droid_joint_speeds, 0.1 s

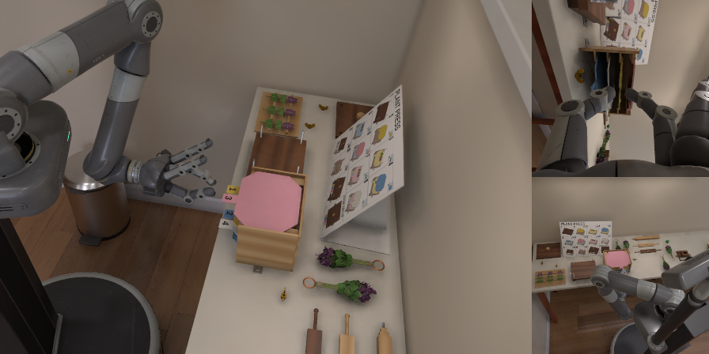R joints -47 78 2 131 111 -126 71, 473 92 112, 95 -30 -5, 5 -2 100, 16, tips 0 -21 176, 30 123 158, 0 18 178, -30 123 158. Torso joints 859. Base. Camera 419 -738 1006, 17 68 -71, 98 -16 9

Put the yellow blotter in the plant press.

[0.27, -0.06, -0.13, -0.12, -0.42, 0.09, -0.23, 0.90, 0.000, 0.000, 0.000, 0.000, 0.000, 0.000, 0.000, 0.000, 0.000, 0.000, 0.000, 0.000, 0.000, 0.000, 0.000, 0.00]
